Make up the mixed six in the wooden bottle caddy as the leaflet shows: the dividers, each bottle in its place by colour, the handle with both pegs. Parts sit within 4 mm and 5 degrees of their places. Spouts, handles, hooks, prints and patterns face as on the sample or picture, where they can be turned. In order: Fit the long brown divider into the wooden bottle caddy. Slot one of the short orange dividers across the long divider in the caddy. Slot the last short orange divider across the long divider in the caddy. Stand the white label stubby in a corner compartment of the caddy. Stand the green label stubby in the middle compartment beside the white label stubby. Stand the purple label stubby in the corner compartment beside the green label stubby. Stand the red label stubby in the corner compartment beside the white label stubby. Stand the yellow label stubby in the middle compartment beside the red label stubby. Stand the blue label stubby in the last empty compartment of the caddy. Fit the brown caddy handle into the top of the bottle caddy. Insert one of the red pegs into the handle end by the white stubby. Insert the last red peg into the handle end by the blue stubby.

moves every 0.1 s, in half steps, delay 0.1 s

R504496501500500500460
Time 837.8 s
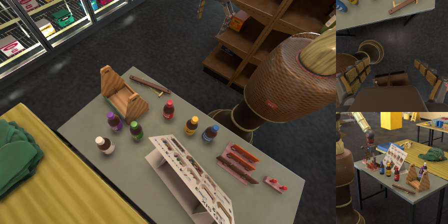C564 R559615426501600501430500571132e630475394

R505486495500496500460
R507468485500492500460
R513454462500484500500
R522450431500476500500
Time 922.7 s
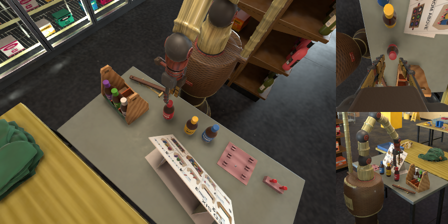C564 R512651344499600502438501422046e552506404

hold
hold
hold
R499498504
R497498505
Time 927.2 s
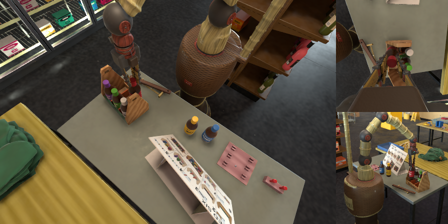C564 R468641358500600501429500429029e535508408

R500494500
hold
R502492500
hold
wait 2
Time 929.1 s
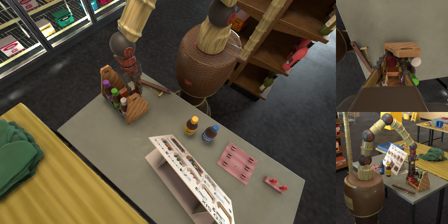C564 R468660356501600501429501430029e526516400

R502500500
hold
hold
hold
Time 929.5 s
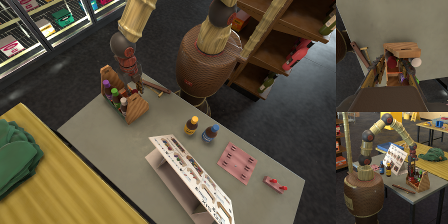C564 R468661356501600501429501430046e526516400

hold
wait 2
R502476502
R505452507
R515428526
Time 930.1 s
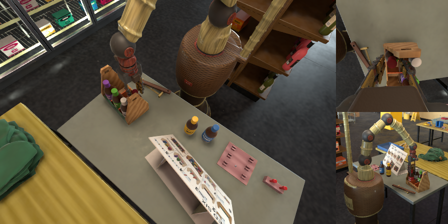C564 R468660356501600501429501430046e526515400

R535422545500498500500
R561426549500490500500
R585436534500482500500
R602460503502476498500
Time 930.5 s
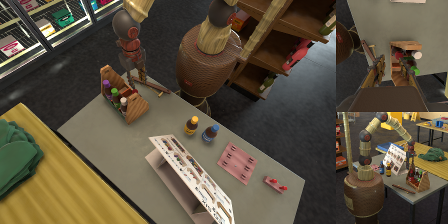C564 R474646363500600500431500428046e538507410

R610480470502472498500
R609498447502470498500
R603506435500470498500
R600512433500470498500
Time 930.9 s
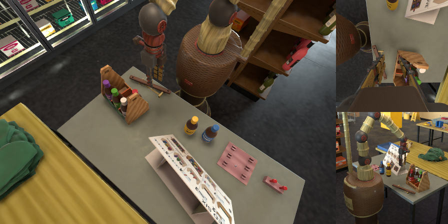C564 R495640358500600501445501417046e551502414

R598514430498470498500
R598514430498470498500
R597514428498470498500
R597516428498470498500
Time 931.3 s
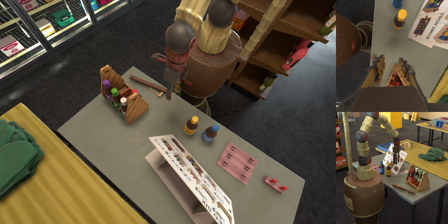C564 R514643344499600502463501407046e555503409

R595518427498470498500
R591522433498470498500
R582524437498474498500
R562526455498482498500
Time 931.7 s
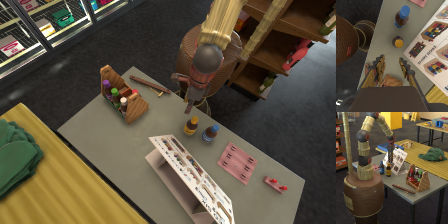C564 R533647329499600502483502401046e559506400

R540522470498490498500
R519514490
R507504497
R502498502
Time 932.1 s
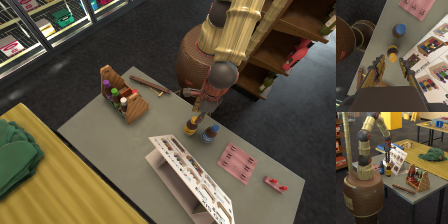C564 R542652322499600502492502400046e561508393

hold
hold
R496510499498498500500
R492524500
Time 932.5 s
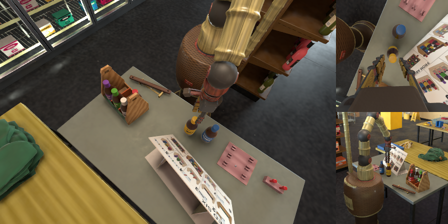C564 R542652322500600502492502400046e561508393

R493536503
R498536502
R499532504
R500524502500500502460
